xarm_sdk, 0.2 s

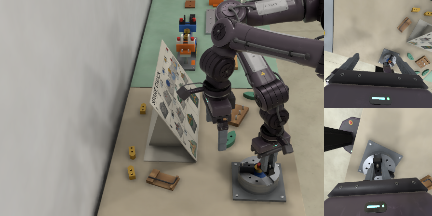R 310 -2 115, 0 0 -100, 97 25 0, 18. L 506 83 367, 0 0 -100, 0 -100 0, 110. Base. Camera 757 979 1161, -10 -79 -61, -98 16 -5
right.set_servo_cartesian([310.2, -2.2, 115.0, -179.9, 0.1, 104.7])
right.set_gripper_position(137)
left.set_servo_cartesian([506.0, 82.5, 367.1, -180.0, 0.1, 0.0])
left.set_gripper_position(850)
base.move(0.0, 0.0, 0.0)

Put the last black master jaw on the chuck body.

right.set_servo_cartesian([310.4, -1.8, 105.4, -180.0, -0.2, 104.8])
right.set_gripper_position(0)
left.set_servo_cartesian([506.1, 81.7, 367.2, -179.9, 0.1, 0.0])
base.move(-0.1, 0.0, 0.0)
